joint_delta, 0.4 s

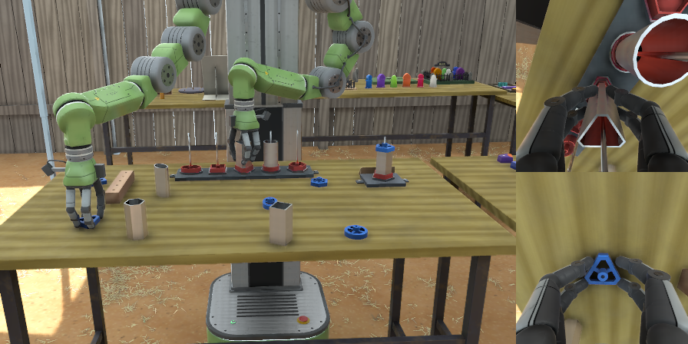R joints 26 36 18 33 147 105 -57, 583 -443 16, 0 0 -100, -100 3 0, 31, tips 19 -19 147, 18 28 147, -18 31 147, -18 -30 146. L joints -61 -39 64 81 48 -132 -40, 230 -70 54, 1 -1 -100, 86 51 0, 8, tips 19 12 145, 18 -12 145, -18 -26 145, -18 25 145. Torso joints 780. Base. Camera 1680 -54 478, -95 2 -31, 2 100 -2

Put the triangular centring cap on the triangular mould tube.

R500489515508493517492501t500502500i500502501m500497499r501500500 L500498504498503495504492t500501500i500499500m500499500r500500501 B500500500
